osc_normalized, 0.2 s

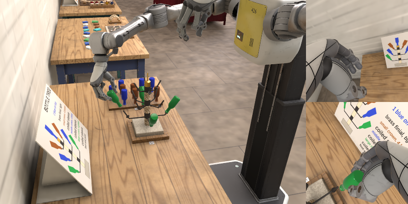R 733 -7 973, -50 0 -86, 75 50 -43, 25, tips 15 29 134, 25 71 135, 6 71 135, -12 47 60. L 529 384 1345, 7 -16 -99, -91 -42 0, 39, tips 14 -23 134, 26 -78 136, 7 -78 136, -11 -43 71. Base. Camera 825 1168 1577, -20 -85 -48, -97 22 1

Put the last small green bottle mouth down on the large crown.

[0.007, 0.047, 0.003, -0.001, 0.010, -0.011, 0.80, 0.000, -0.006, 0.000, 0.000, 0.000, 0.000, 0.000, 0.000, 0.000, 0.000, 0.000, 0.000, 0.000, 0.006, -0.002, 0.000, 0.000, 0.000, 0.25, 0.000, 0.000, 0.000, 0.000, 0.000, 0.000, 0.000, 0.000, 0.000, 0.000, 0.000, 0.000, 0.000, 0.000, 0.000]
